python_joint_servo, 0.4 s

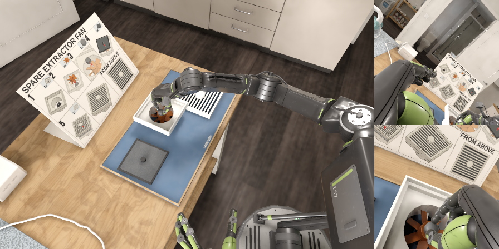R joints 64 41 -42 78 39 -83 53, 641 -337 79, 8 15 -99, 86 -51 -1, 2, tips 16 35 123, 16 61 124, 7 43 70, -10 41 62, -21 39 56. L joints 36 35 -10 136 52 -62 99, 449 87 300, 23 -97 -12, -97 -22 -6, 96, tips 15 12 123, 21 -106 124, 4 -106 125, -13 -107 122, -28 -104 102. Torso joints 382. Camera 474 245 926, 6 -53 -85, -99 -11 0
right.servo_j([1.111, 0.717, -0.740, 1.367, 0.678, -1.451, 0.933])
right.gripper.move(0.002)
right.move_thumb(0.016, 0.035, 0.123)
right.move_index(0.016, 0.061, 0.124)
right.move_middle(0.007, 0.043, 0.070)
right.move_ring(-0.010, 0.041, 0.062)
right.move_little(-0.021, 0.039, 0.056)
left.servo_j([0.636, 0.608, -0.179, 2.371, 0.900, -1.084, 1.725])
left.gripper.move(0.096)
left.move_thumb(0.015, 0.012, 0.123)
left.move_index(0.021, -0.106, 0.124)
left.move_middle(0.004, -0.106, 0.125)
left.move_ring(-0.013, -0.107, 0.122)
left.move_little(-0.028, -0.104, 0.102)
torso.move(0.382)

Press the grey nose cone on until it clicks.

right.servo_j([1.100, 0.719, -0.743, 1.371, 0.677, -1.447, 0.937])
right.gripper.move(0.017)
right.move_thumb(0.015, 0.027, 0.124)
right.move_index(0.015, 0.069, 0.125)
right.move_middle(0.007, 0.043, 0.074)
right.move_ring(-0.010, 0.040, 0.065)
right.move_little(-0.021, 0.039, 0.059)
left.servo_j([0.636, 0.609, -0.177, 2.375, 0.900, -1.086, 1.727])
